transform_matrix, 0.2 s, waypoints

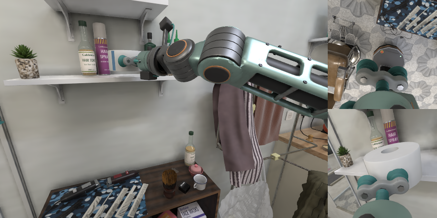R 600 -93 1507, 88 48 2, 48 -88 0, 0. L 554 247 1370, 0 0 -100, 0 -100 0, 40. Camera 137 -32 1497, 90 -33 -29, -34 -94 0
right matrix: -0.014 0.475 0.880 0.600 -0.007 -0.880 0.475 -0.093 1.000 0.000 0.016 1.507; gripper: 0.000
left matrix: 1.000 0.000 0.001 0.554 0.000 -1.000 0.000 0.247 0.001 0.000 -1.000 1.370; gripper: 0.040

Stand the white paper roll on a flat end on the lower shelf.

right matrix: -0.022 0.495 0.869 0.647 -0.009 -0.869 0.495 -0.089 1.000 0.003 0.023 1.502
left matrix: 1.000 0.000 0.000 0.555 0.000 -1.000 0.000 0.246 0.000 0.000 -1.000 1.370
